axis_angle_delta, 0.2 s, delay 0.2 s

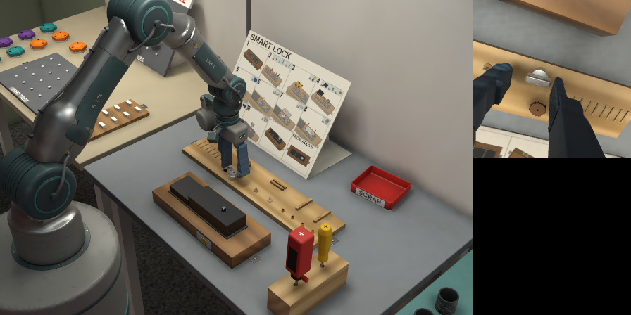R 585 -69 54, -1 0 -100, 20 98 0, 56. Camera -527 -959 1158, 63 49 -61, 61 -79 -1

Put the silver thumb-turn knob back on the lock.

position: -0.1 -0.2 -1.6; rotation: -0.17 -0.98 -0.04 0.1
